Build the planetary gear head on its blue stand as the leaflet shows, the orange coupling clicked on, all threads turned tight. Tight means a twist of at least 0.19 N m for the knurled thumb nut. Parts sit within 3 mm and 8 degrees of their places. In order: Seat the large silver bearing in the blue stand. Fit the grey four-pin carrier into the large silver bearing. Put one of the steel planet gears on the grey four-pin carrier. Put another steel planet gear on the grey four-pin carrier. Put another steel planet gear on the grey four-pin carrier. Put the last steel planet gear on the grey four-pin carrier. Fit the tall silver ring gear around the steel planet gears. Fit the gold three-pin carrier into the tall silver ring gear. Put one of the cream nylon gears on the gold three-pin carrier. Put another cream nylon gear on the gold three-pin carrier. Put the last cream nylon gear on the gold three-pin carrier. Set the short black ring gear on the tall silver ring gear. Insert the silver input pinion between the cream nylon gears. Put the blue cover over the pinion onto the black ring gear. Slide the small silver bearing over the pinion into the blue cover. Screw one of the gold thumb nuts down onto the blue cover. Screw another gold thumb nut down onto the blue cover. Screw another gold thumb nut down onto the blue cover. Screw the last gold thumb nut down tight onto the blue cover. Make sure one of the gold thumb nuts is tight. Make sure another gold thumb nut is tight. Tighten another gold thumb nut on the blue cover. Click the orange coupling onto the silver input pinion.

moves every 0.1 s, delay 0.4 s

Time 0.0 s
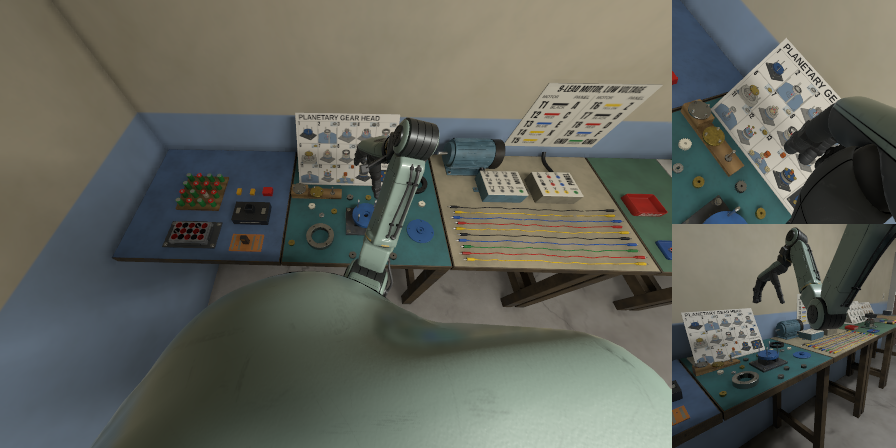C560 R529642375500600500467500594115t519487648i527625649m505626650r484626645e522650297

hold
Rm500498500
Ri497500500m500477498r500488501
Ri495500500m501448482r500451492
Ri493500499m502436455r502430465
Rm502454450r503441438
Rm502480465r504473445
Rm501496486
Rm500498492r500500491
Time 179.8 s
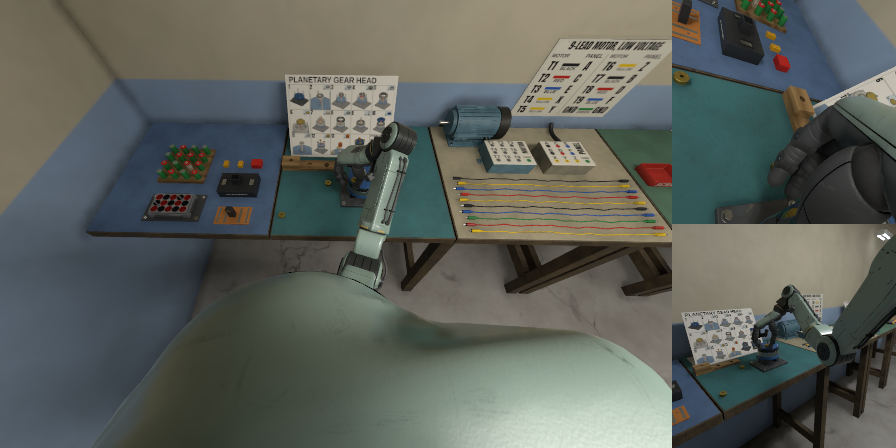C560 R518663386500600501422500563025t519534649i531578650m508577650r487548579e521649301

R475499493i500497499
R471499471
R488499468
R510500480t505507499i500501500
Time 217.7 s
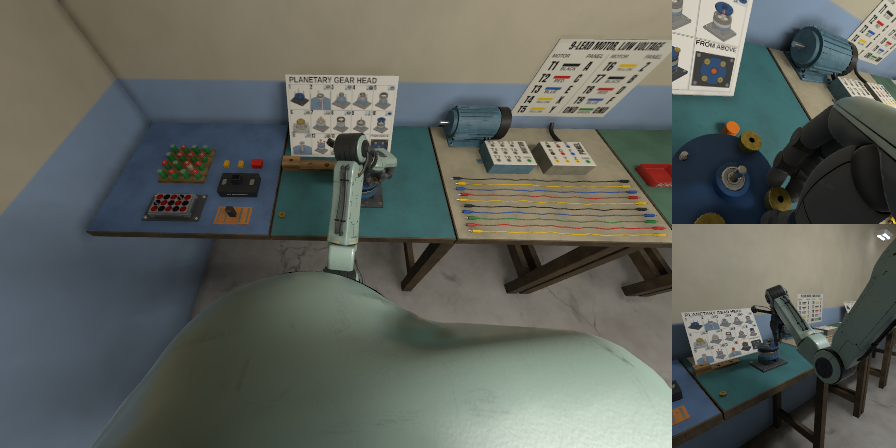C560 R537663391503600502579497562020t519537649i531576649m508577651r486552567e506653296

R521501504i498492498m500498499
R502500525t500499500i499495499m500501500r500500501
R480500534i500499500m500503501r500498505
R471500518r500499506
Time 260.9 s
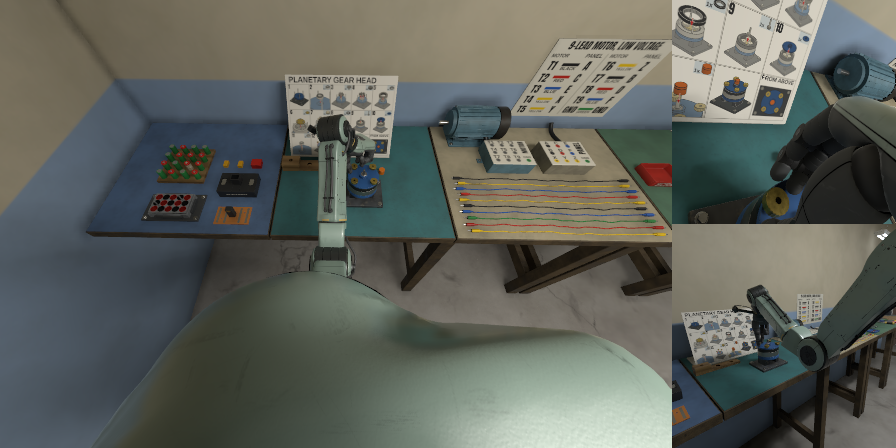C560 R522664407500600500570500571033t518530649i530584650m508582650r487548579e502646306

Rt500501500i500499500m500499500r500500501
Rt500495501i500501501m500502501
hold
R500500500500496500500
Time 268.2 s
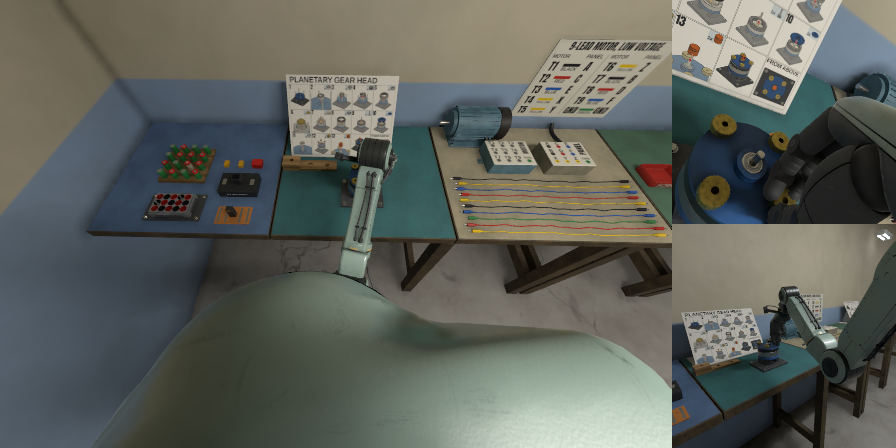C560 R537664391499600500556500583002t518546647i530559646m508574650r487548573e510654294

Rt504522491i499495498m499480492
R503504496499500500500t502507497i500498499m502492497r500500501
R503505497499496500500t501500500i499500500m502500500
R503506497499493499500t502499500i500501500m501500499
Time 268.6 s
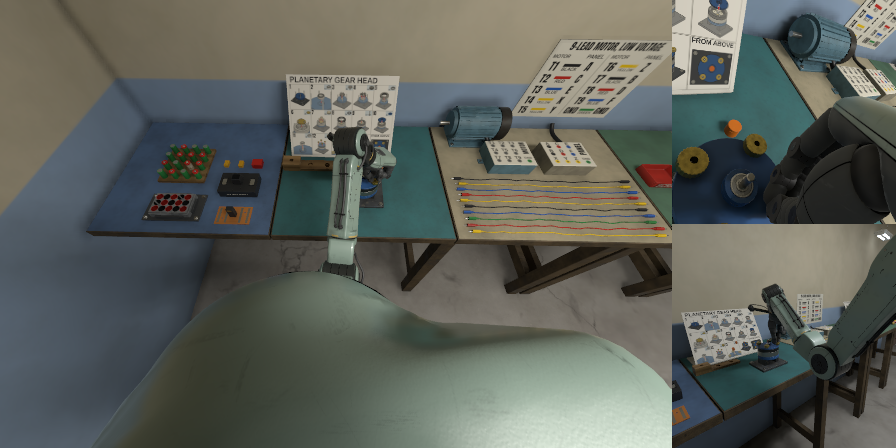C560 R537663392500600501586500551000t520550646i528557646m508576652r487550569e506651299

R503506496499490499500m501500499
R503506495498489500500t502499500i500502500
R504506495498489500500t502497500i500503500m501501499
R504506496499493500500t501489501i501511502m501503498r500499503
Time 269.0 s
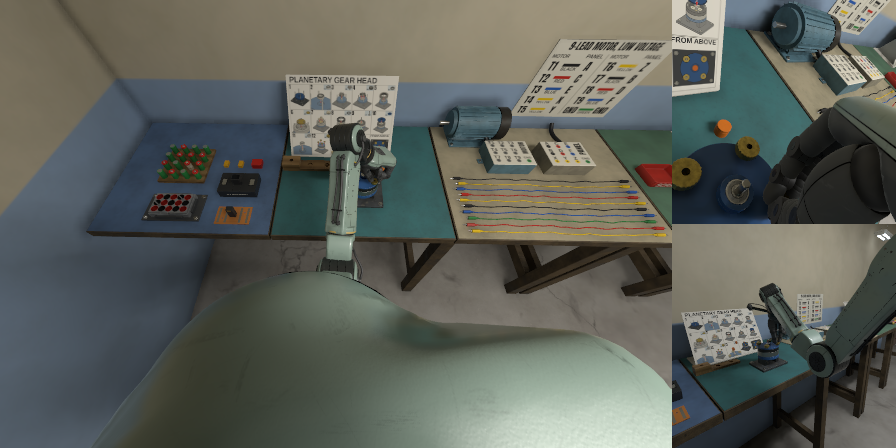C560 R537662392500600501587500550000t518549646i529557646m507578653r487550569e506651300

Rt501482502i502517503m500505497r500499506
Rt501479503i503522504m499503498r500499507
Ri502525506m499500500r500499506
R505503498t499498501i502526506m500497500r500499504
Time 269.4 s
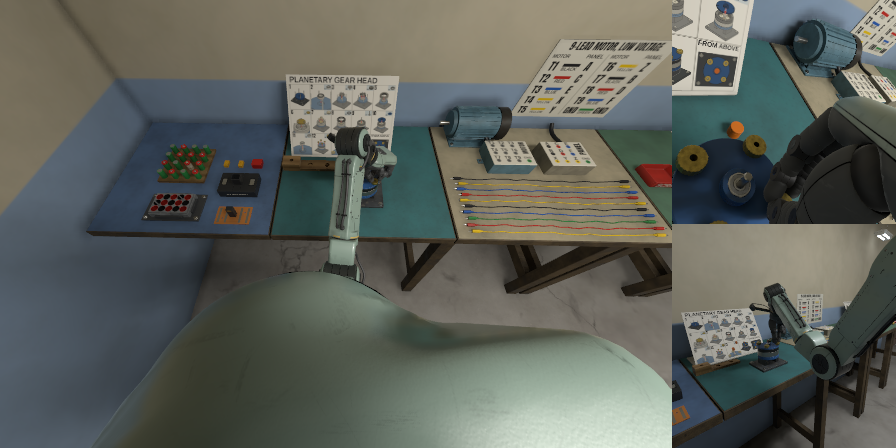C560 R537662392500600501578500563002t519548645i529560646m509580652r487550570e508652297

R500493500t499503500i499506501
R497485501500498500500t499504501i499496500m500498500
R496484501500491499500i499492499r500500501
R499488500500482499500
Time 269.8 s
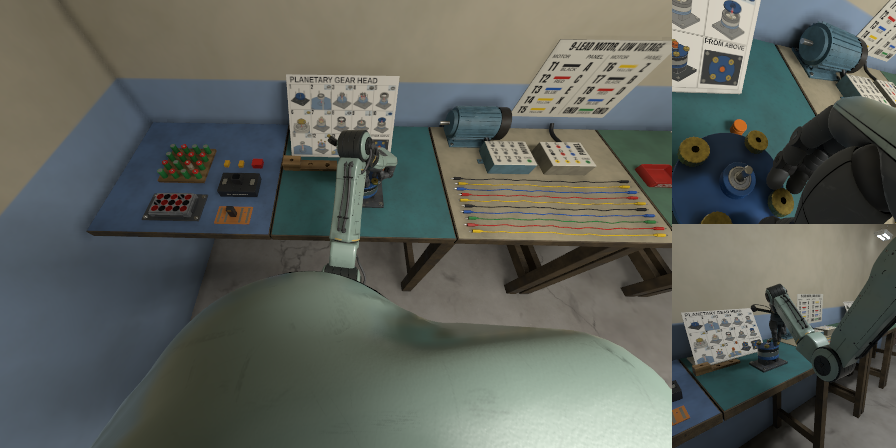C560 R538664391500600500578500563036t520528648i532583650m508583650r487548578e507653296

R502495500500473500500t500501500
R503501499500469501500i500499500
R502506499500472501500
R501509499500478500500
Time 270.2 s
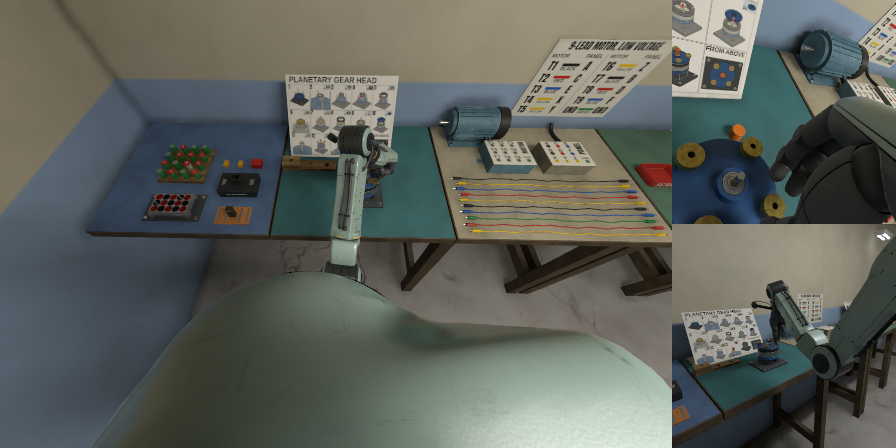C560 R537659391500600500574500568031t519532649i531583650m508580650r487548579e508652298

R500513500500487500500
R500515500
R500510500
hold
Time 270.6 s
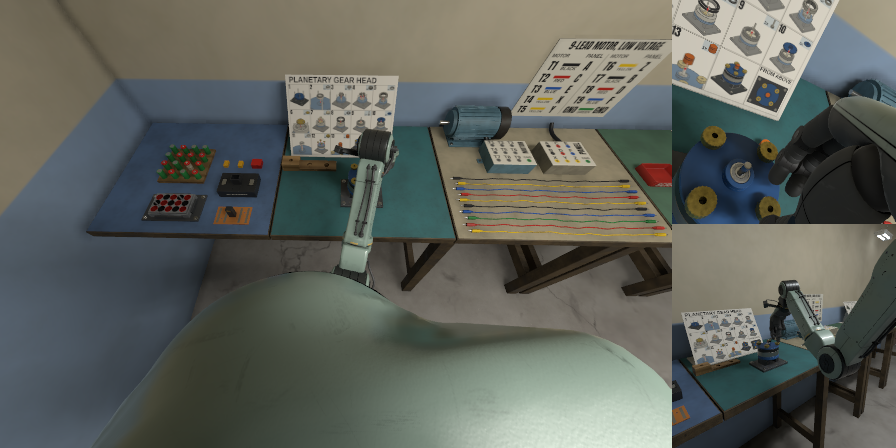C560 R537659391500600500539500592028t519533649i531580650m508580650r487548580e513653295

hold
hold
hold
R501500500
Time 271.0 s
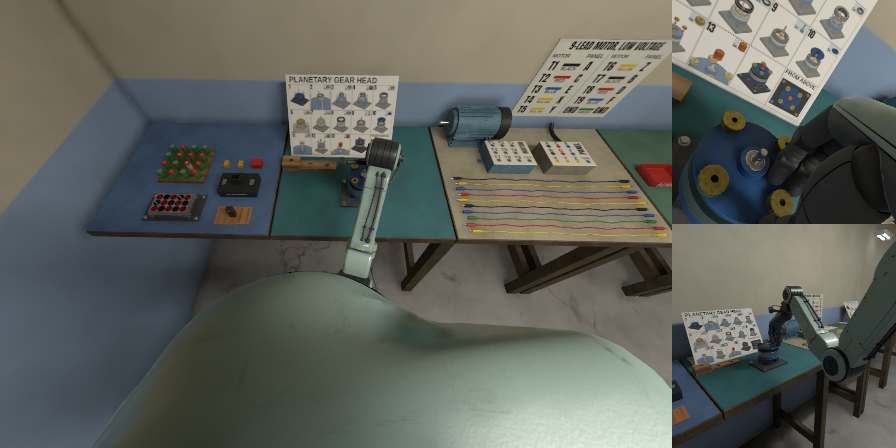C560 R538664391500600499529500596028t519533649i531580650m508580650r487548580e514654292

R502500499
hold
R501500500
hold
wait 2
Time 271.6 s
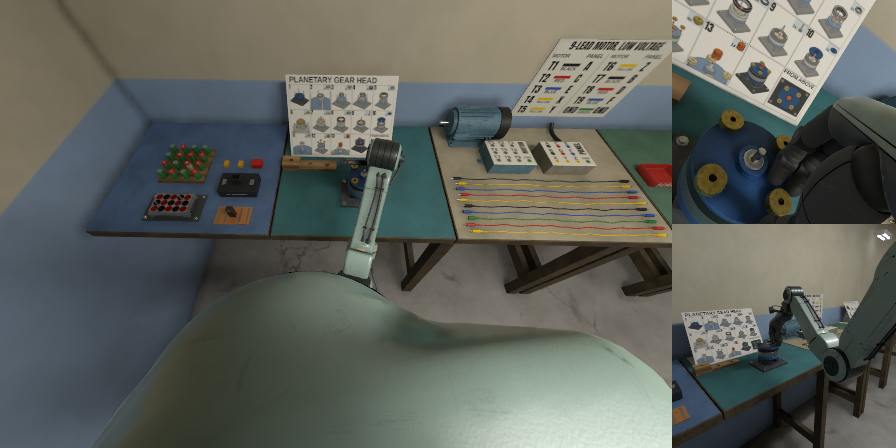C560 R538664390500600500529500596028t519533649i531580650m508580650r487548580e514654292

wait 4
R500500500500486500500t500504500i500497500m500496500
R500500499500475500500t500505500i500495500m500495500
R500500499500482501500t500505500i500495500m500495500
Rt500505500i500495500m500495500
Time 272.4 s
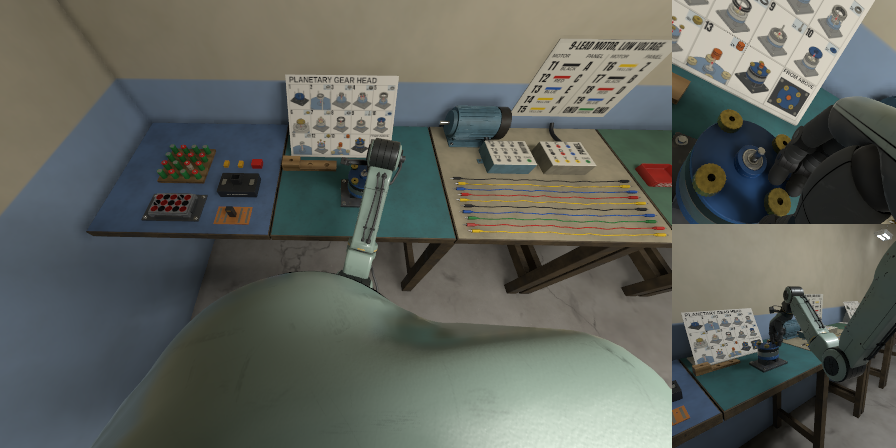C560 R538664391500600500529500596028t519533649i531580650m508580650r487548580e514654292

Rt500500499i500495500m500498500
Rt500507498i500497499m500497499
Rt502521493i499491497m499491496r500501497
R500500500500502500500t504534487i498486494m499485493r500500496
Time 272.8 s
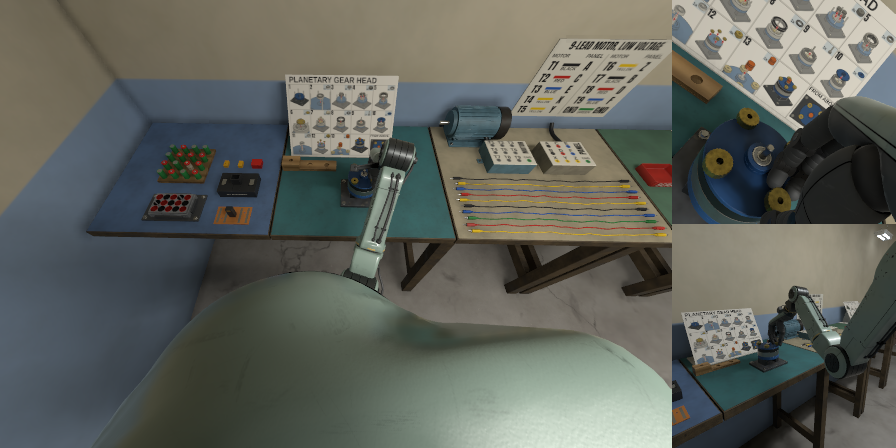C560 R538664390500600500505500600020t520537649i531575650m508575650r487548580e517654292

R500500500500514500500t504537484i497483493m499483491
R500500501500528500500m499484493r500500497
R499500501500533499500t504531487i497486495m499486494r500500497
R500499501500534499500r500500497
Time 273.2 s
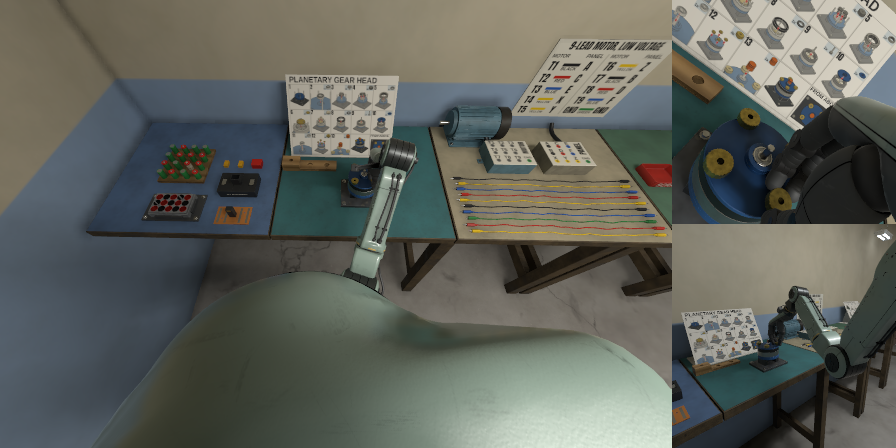C560 R538664390500600500506500600012t520541648i531571649m508572649r487549577e517654292

R500500502500535500500t509534485i497485494m500482491r500501497
R501500501500534500500t512534485r500501497
R500499502500534499500t512534485i497487495m500481491r500501497
R501499502500532499500t514534485r500501497
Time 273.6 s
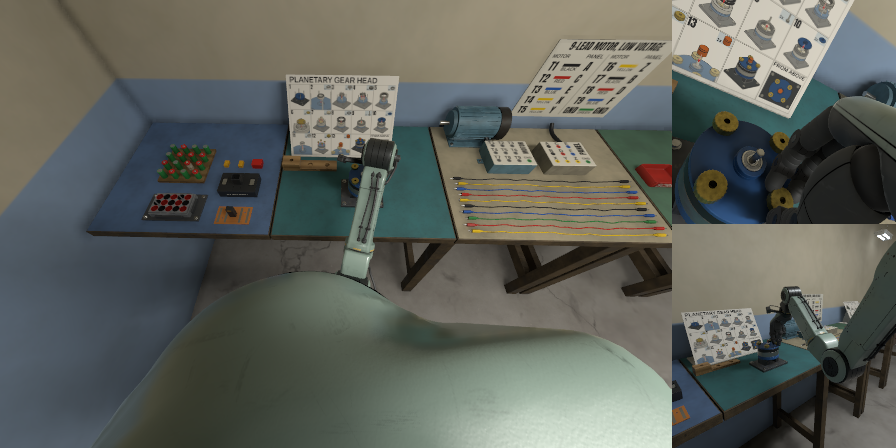C560 R538664390500600500544500590011t515541647i531570649m507574650r487548574e513655292

R501499502499520499500
Rt516526491i497492497m499484493
R501499500500500500500t506509498i499498499m500494498r500500501
R501499500500496500500t501500500i500501500m500499500r500499501
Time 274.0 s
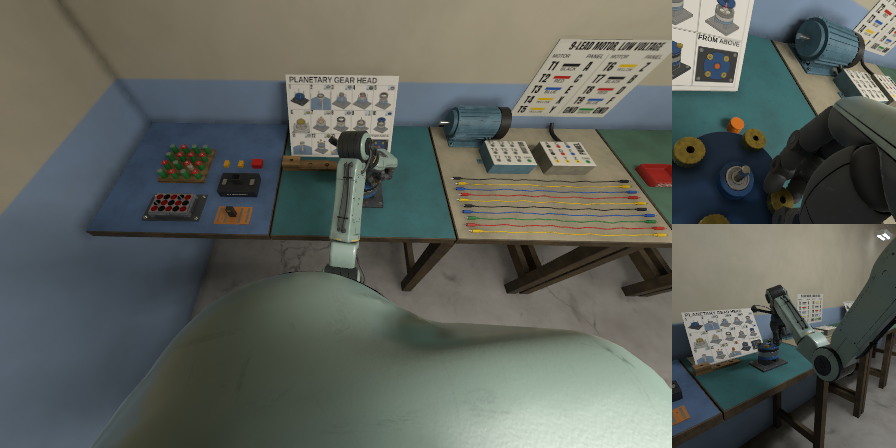C560 R538664391500600501586500552007t509544646i532566648m508574650r487550570e506652298

R502500499500493500500m500500499
R502500499500490501500t502501499i500501499m500500499
R502499498499489501500t502501499m500501499
R502499498499489500500t502499500i500503500m500502500
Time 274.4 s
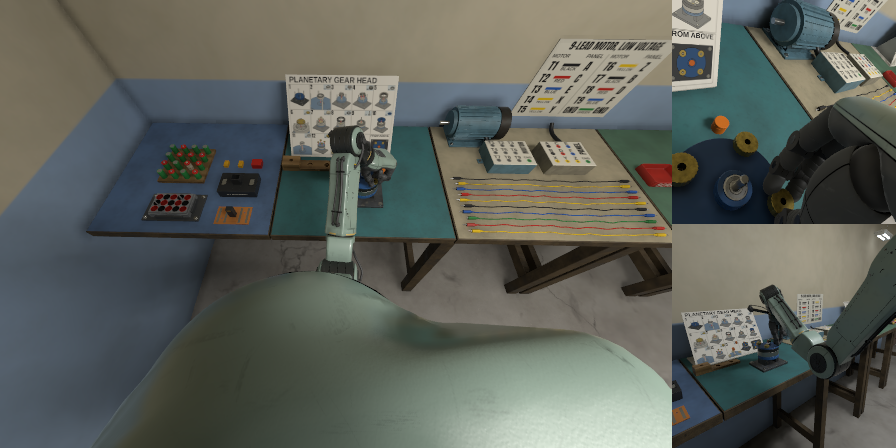C560 R538664391501600500587499549011t508541647i532568648m508575650r487550569e506651299

R501499498500493500500t505494501i499508501m500507500r500500503
Rt508493501i499510501r500499506
R500500500500499500500t509494501i498510501m501503500r500499507
Rt505498501i498504501m501499500r500500506
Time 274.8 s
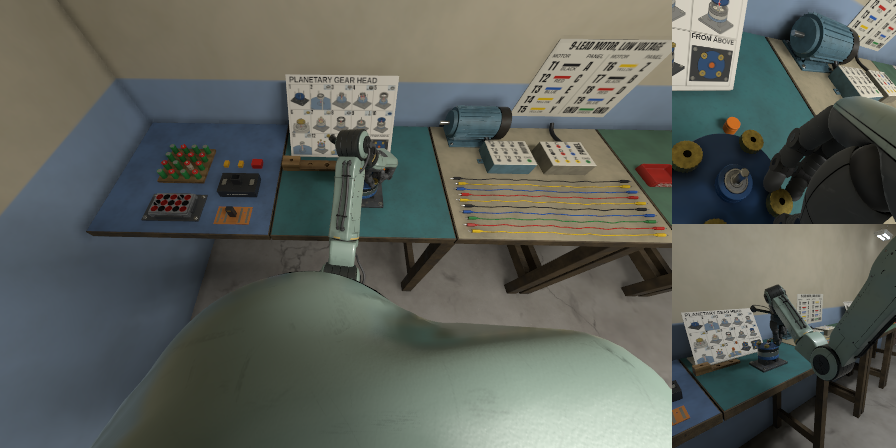C560 R538664391500600500580500560014t509539646i533570648m508576650r487549570e507652297

R500499500t503500501i499500501m500498500r500500504
R500493500500498500500
R500486501500495500500m500499500
R500484504500490500500r500500501
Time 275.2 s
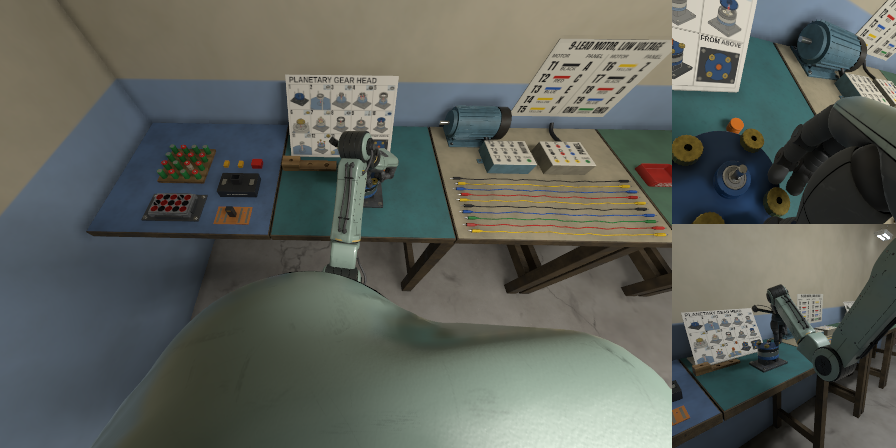C560 R538664391500600500578500563030t518532648i531581649m508582650r487548576e507653296

R500486506500485500500
R501490506500484500500
R501493505500484500500
R500494505500484500500
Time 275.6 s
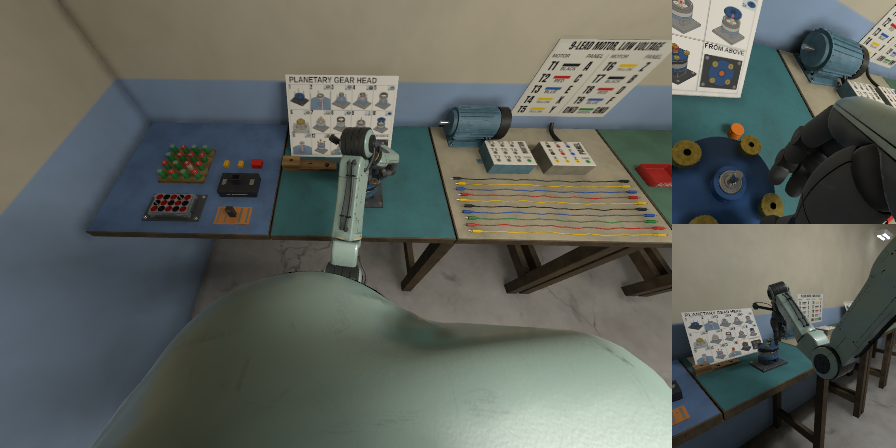C560 R538660391500600500574500567028t519533649i531580650m508580650r487548579e508652297

R500494505500484501500
R500496506500484501500
R500497506500484500500
R500498505500484500500
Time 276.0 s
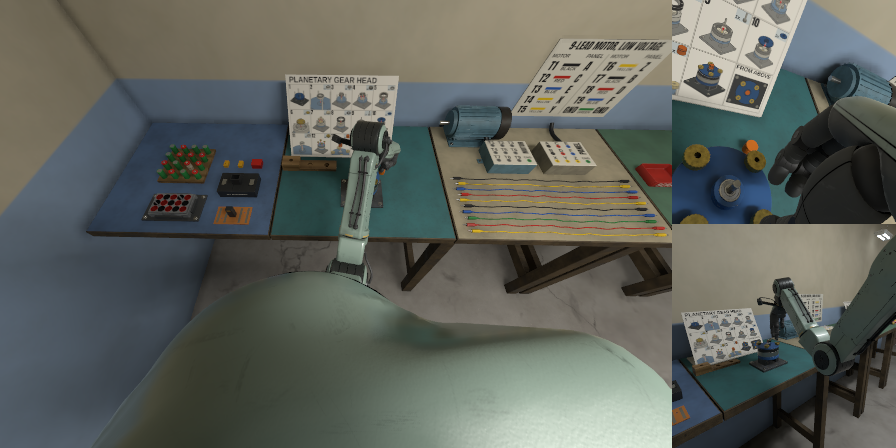C560 R538656393501600500555500584028t519533649i531580650m508580650r487548580e511651299

R501498505501484500500
R500498506501484501500
R500499505500484501500
R500500505500484500500
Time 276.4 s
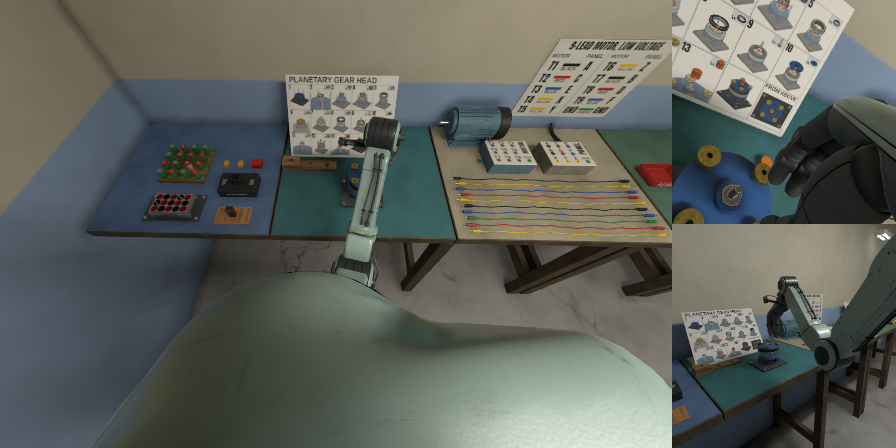C560 R538654396501600499530501596028t519533649i531580650m508580650r487548580e516649301

R500499506500484500500
R500500506500485501500
R500501505500485501500
R501501505501485500500
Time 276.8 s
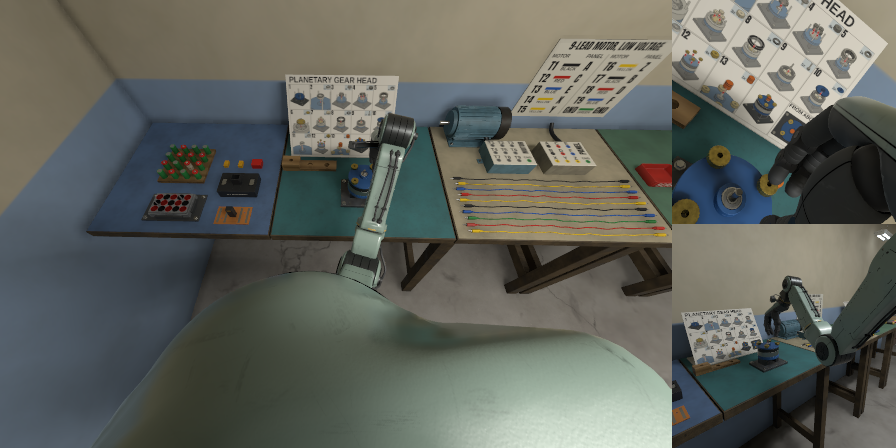C560 R538653399501600500505500600028t519533649i531580650m508580650r487548580e519647303

R500501505501485500500
R500501505500485500500
R500502505500485500500
R500504505500485501500
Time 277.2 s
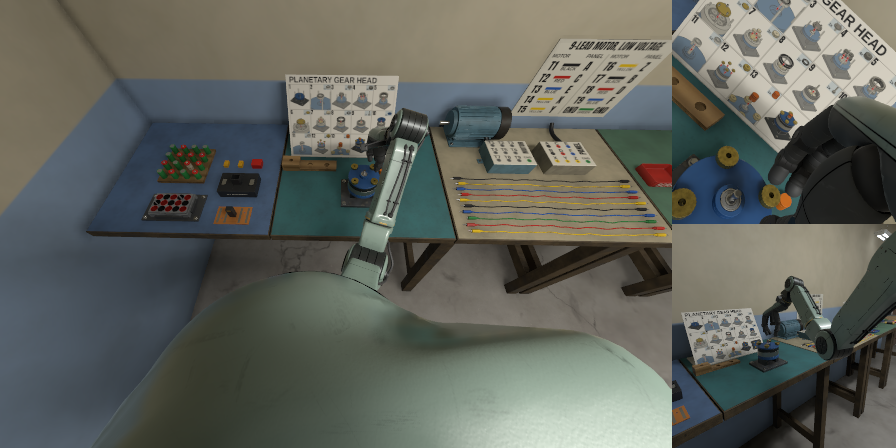C560 R538654401500600500481500598028t519533649i531580650m508580650r487548580e523644306

R500504506500485501500
R501504505500485500500
R501505505500485500500
R500509505500485500500
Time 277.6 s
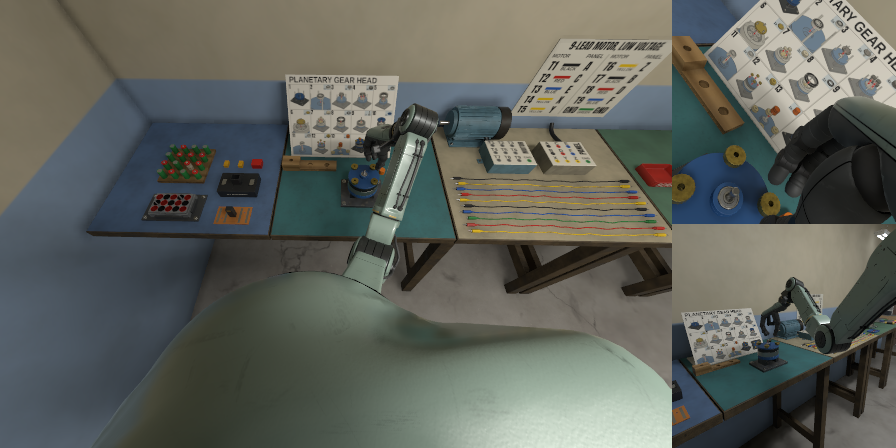C560 R538654403500600500461500592028t519533649i531580650m508580650r487548580e526641308

R500513505500485500500
R500516504500490500500
R500516502500493500500t500502500i500498500m500499500
R500510500500484500500t500505500i500494500m500495500
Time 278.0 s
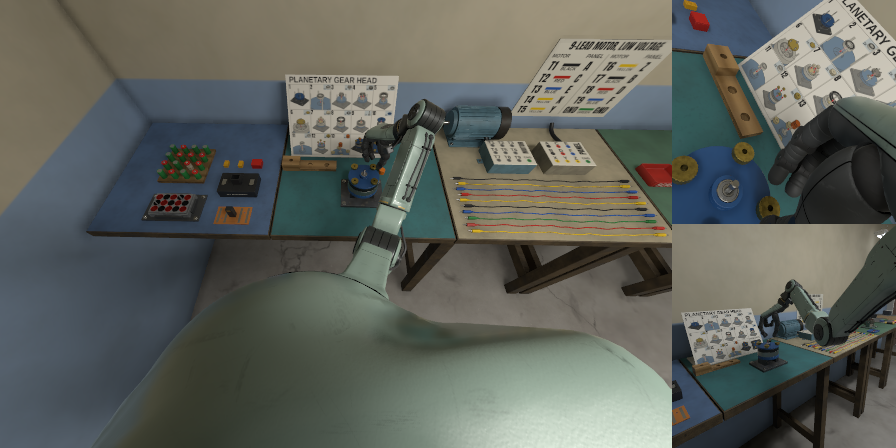C560 R539657406500600500440500580028t519533649i531580650m508580650r487548580e529636313

R500503500501476500500
R500501501501483500500t500505500i500494500m500495500
Rt500499500i500494500m500495500
R499500500i500494500m500495500
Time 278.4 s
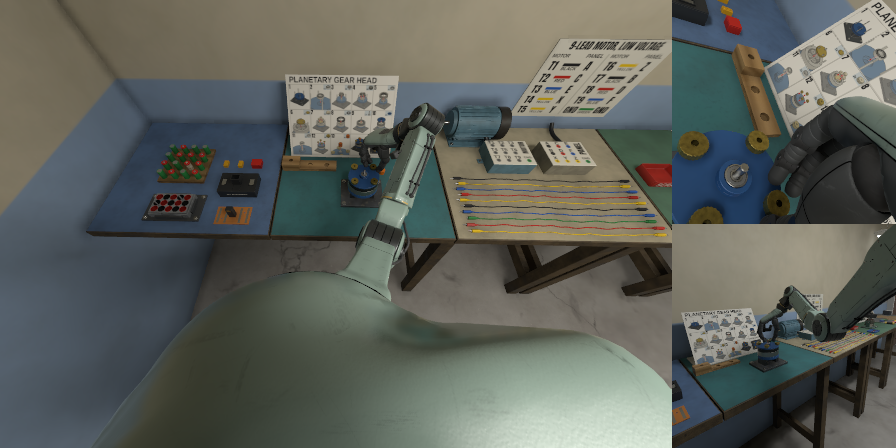C560 R538664407500600499427501568026t519534649i531579650m508579650r487548580e531633315

Ri500494500m500495500
Ri500494500m500495500
R501501500499502500500t501508498i499496498m500497498
R501501499499515500500t502524493i497490495m499491495r500500497
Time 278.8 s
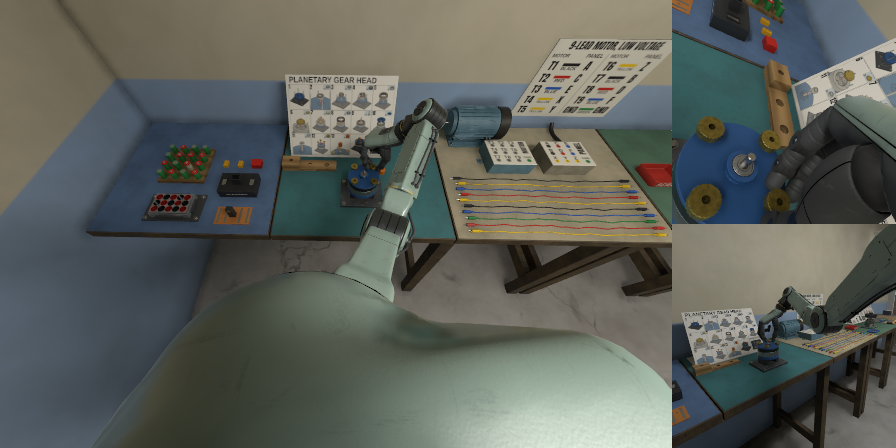C560 R539664407500600500415500552016t519535649i531570650m508572650r487548580e533627320

R500501499500529500500t504534487i496485493m499486492r500500496
R499500499501535500500t503527491i497486495m499487495
R498500500501536500500t505528489i497484494m499487494r500500496
R498500500500536500500t508530488i496482492m499486493
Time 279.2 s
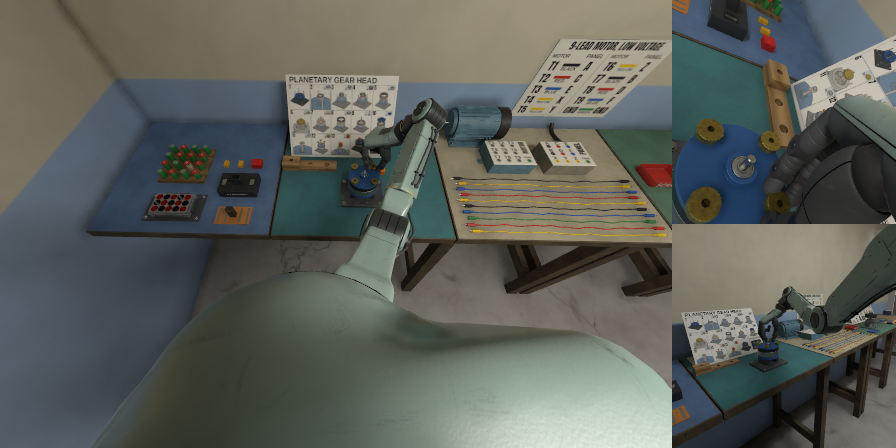C560 R539664407500600499417500556011t520537648i531566650m508569649r487548580e533627319

R498500500500536500500t510532486m499485492r500500497
R498500500500536500500t512533486i496481491m499483491r500501497
R498500500500534499500t515533486i496482492m499482491r500501497
R498499500500521499500t517533486m499480490r500501497
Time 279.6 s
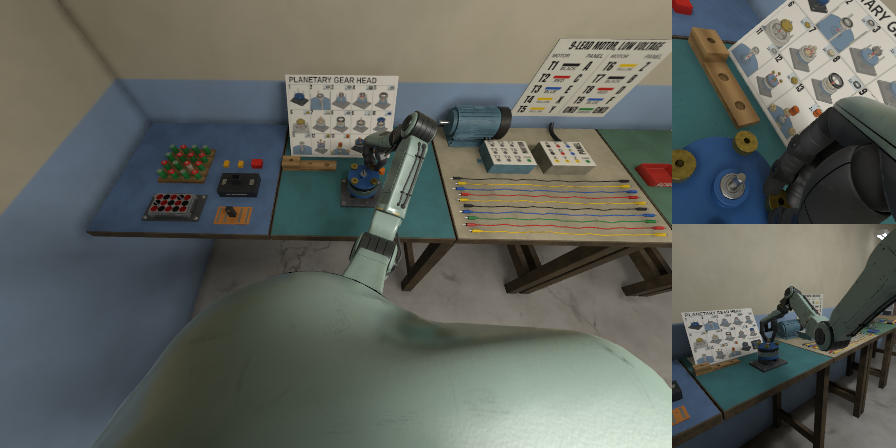C560 R538664407500600500456500590004t514542647i531565650m508567649r487548575e527639310

R498499500t515525492i496489496m498484493
R500500500500500500500t507509498i500495498m498492497r500500501
R500499499500497500500t503501500i502500500m498498499
R500500499500493500500t503500500i501501500
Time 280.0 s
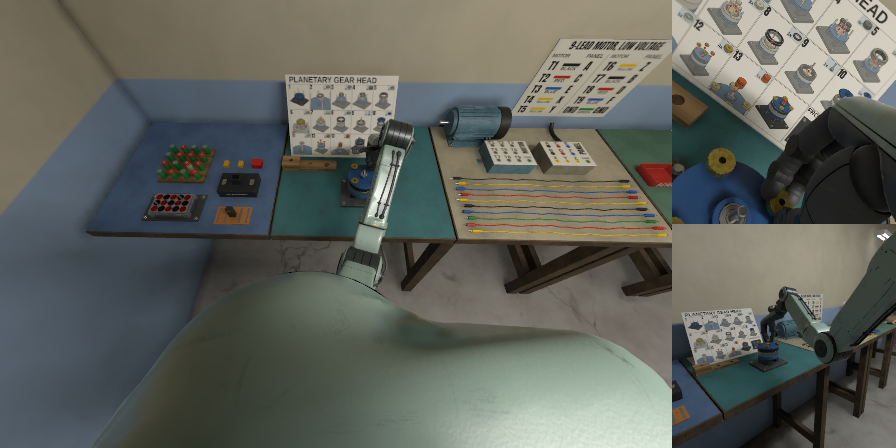C560 R538664407500600500505500600004t508543646i531562649m509570650r487549571e519646304

R501500500499490500500m500498499
R502500500499489500500t503501500i500501499m500498499
R502499500500490500500t503499500i500503499m500500499
R501499500500494500500t507496500i501509499m500504498r500499503
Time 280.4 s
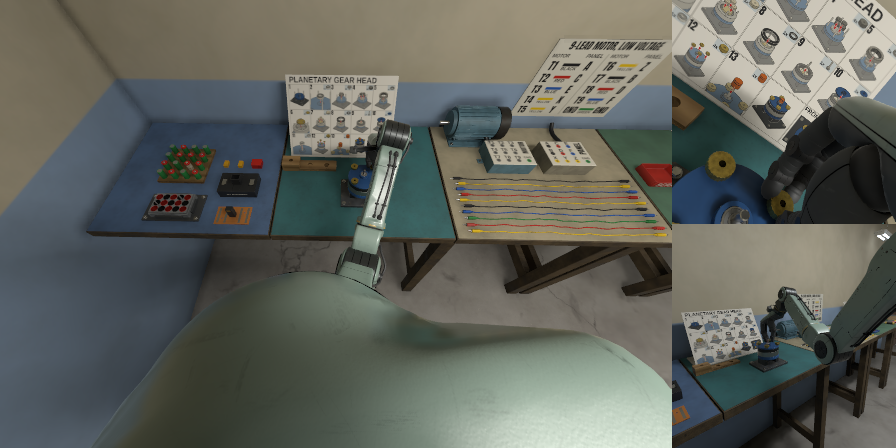C560 R538664407500600501501499600008t506540647i532563649m508573651r487549571e519646304

R501499500t511492501i500515500m500508499r500499505
Rt512492501i497516500m500509499r500499506
Rt508495501i497509501m500504500r500500505
R500499500t502500501i498501501m500499501
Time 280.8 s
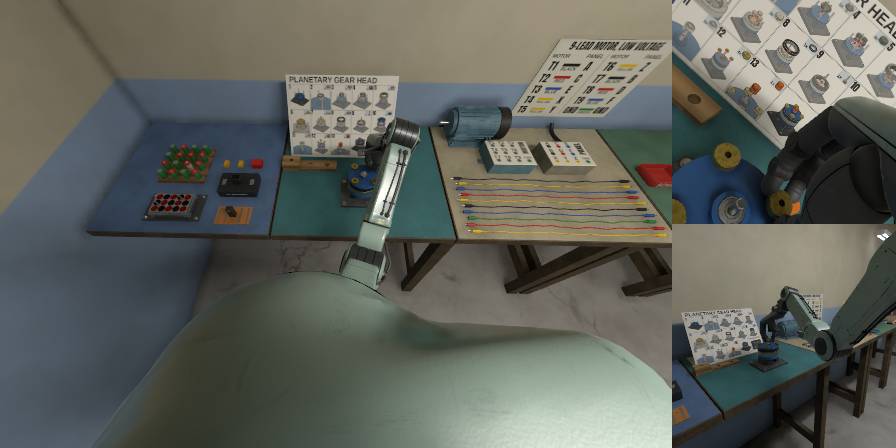C560 R538664407500600500487500599013t508538647i534567649m508574650r487549571e521645305

R500493500t499502501i499497501r500500502
R499486499500499500500
R495482496500494500500t499502500
R492482492500489500500
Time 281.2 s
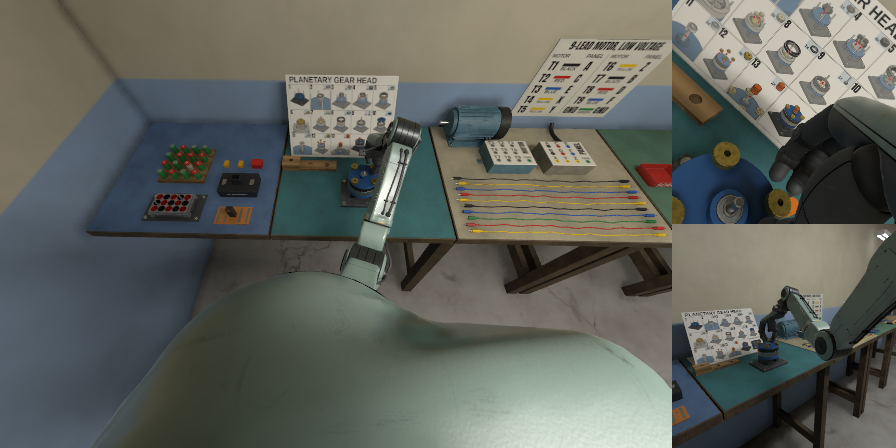C560 R539664407500600500487500599033t521530648i531583649m508582649r487548578e522644306

R490487490500486500500
R489493489500485500500
R488497488500484501500
R487500487499482501500
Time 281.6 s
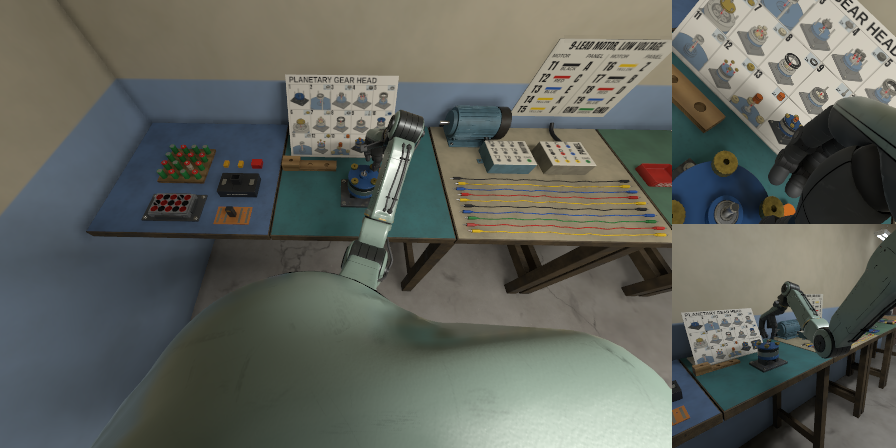C560 R537656405500600500478500598028t519532649i530580650m508580650r487548580e523643307

R487502487499482500500
R487504487500482500500
R486506487499482501500
R486508488499483501500
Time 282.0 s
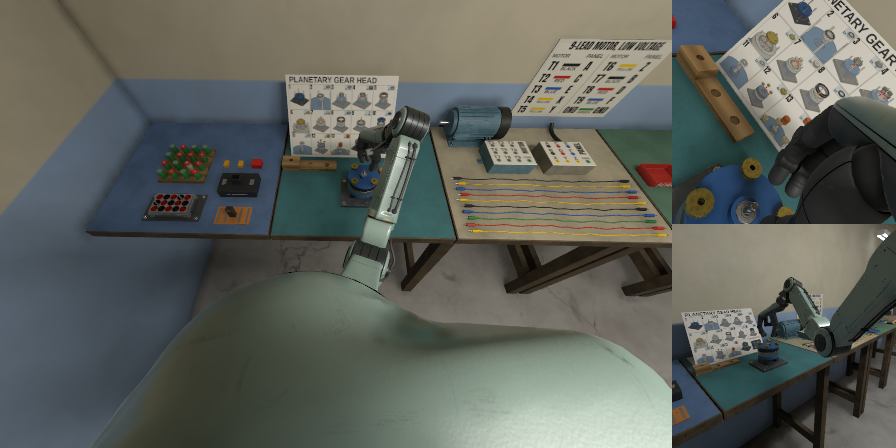C560 R531655400500600500455500589028t519533649i530580650m508580650r487548580e524643307

R487511488500483500500
R489513489500484500500
R492514493499489500500
R496514496499493501500t500502500i500498500m500498500
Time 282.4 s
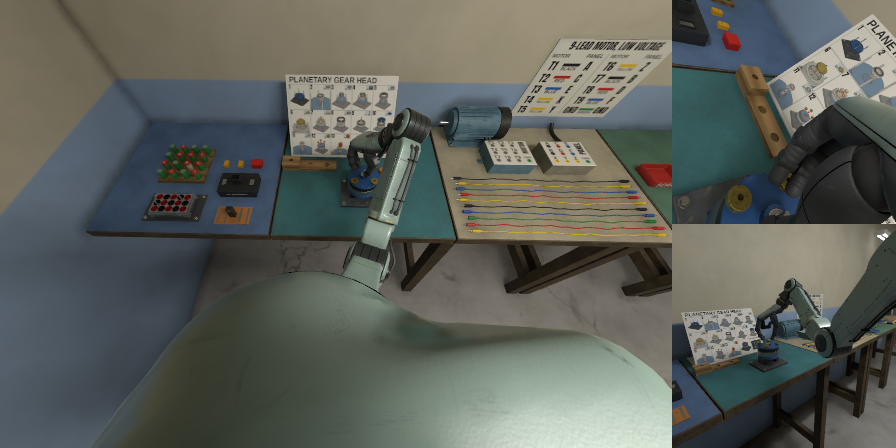C560 R526656395500600500435500576028t519533649i530580650m508580650r487548580e524643307

R499509498499485501500t500505500i500495500m500494500
R500503500500477500500
R500500501500483500500t500505500i500495500m500494500
Rt500505500i500495500m500494500
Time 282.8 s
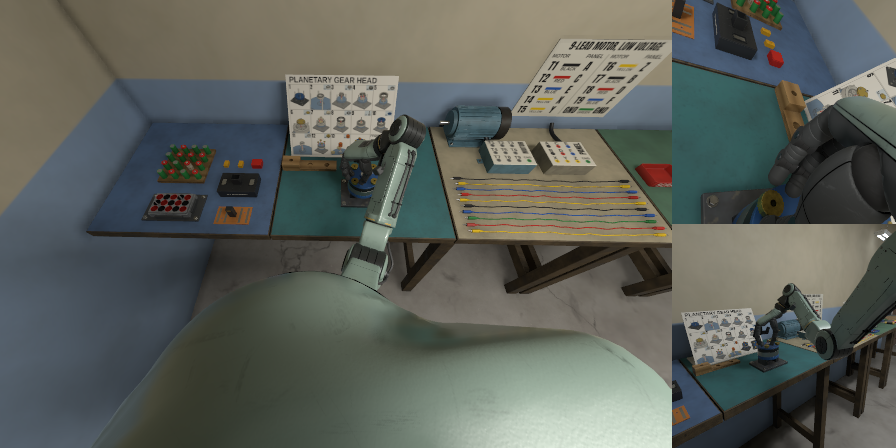C560 R522662391500600500421500561028t519533649i530580650m508579650r487548580e523644305

R500501500500499500500t500505500i500495500m500494500
Rt500500499i500494500m500497500
Rt501507498i500496499m500496498
R500501500500503500500t502521493i498491496m499490495r500501497
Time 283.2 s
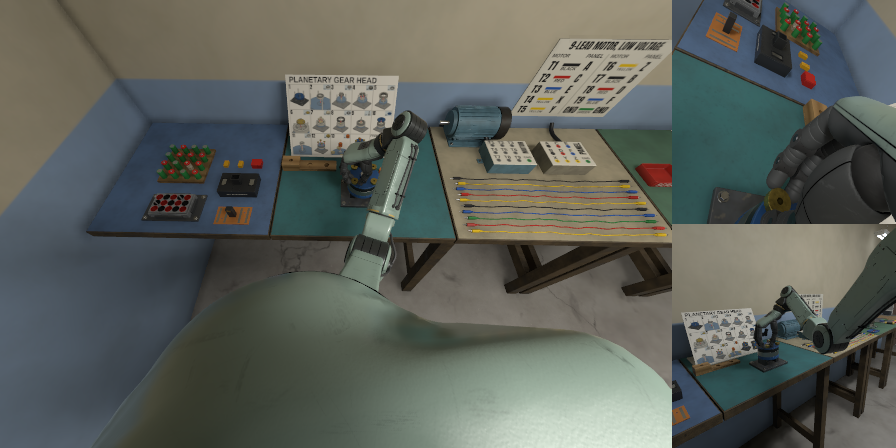C560 R522664391500600500408500540017t519538649i531574650m508573650r487548580e524641309

R500501500500515500500t504534487i497485494m499484492r500500496
R499500499500528500500t504536484i497483493m499483491
R498500499500534500500r500500497
R497500499500535500500t506534485i496482492r500500497
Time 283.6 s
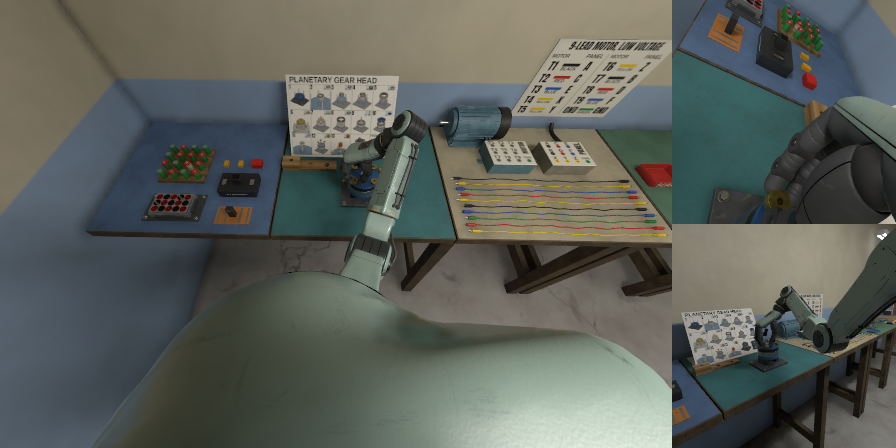C560 R522664391500600500409500541008t520541648i531569650m508568650r487548579e524641309

R496500499500535500500i495481492r500500497
R496500499501534500500t507534485i495482493m500486493r500501497
R494500500501534500500t508533485i495481492m500488494r500501497
R493500501500532499500t508533485i494478492m499492496r500501497
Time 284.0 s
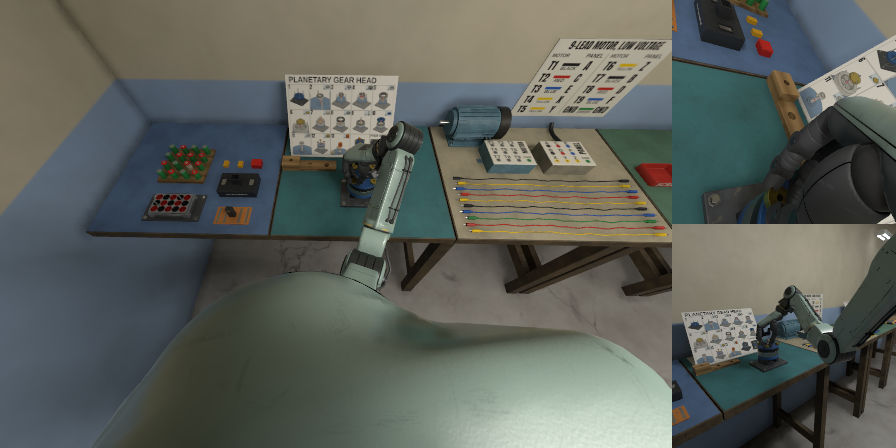C560 R522664391500600499438500578003t517545647i532569650m507564648r487549574e519649300

R493501503500520500500r500501497
R493502503t508524490i495482494m500497498
R496506503500499501500t500505498i499496498m501497498r500500501
R497508502499495501500t498497500i502505501m501499499r500499502
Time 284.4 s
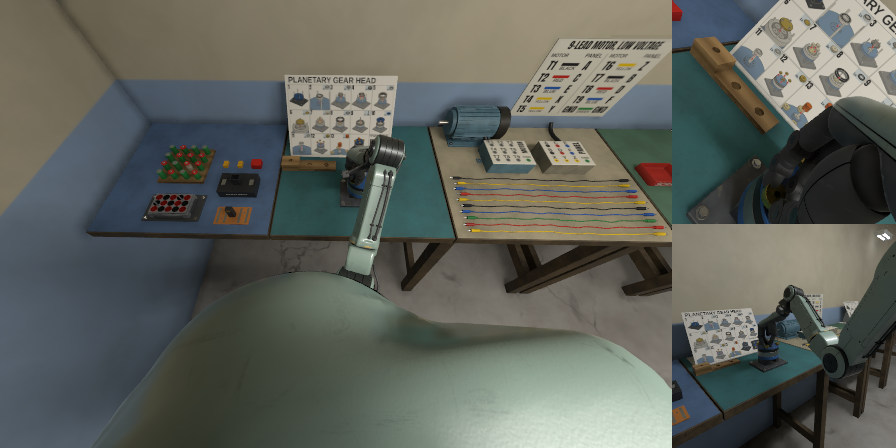C560 R522664391500600500479500598000t515548646i533572651m508553643r487549571e514653294

R497508502499492500500t496497500i502506501
R497508502499489500500m500500499
R498508501499488500500t496498500i500504500m500501499
R499507501499489500500t496496500i500504500m501503500
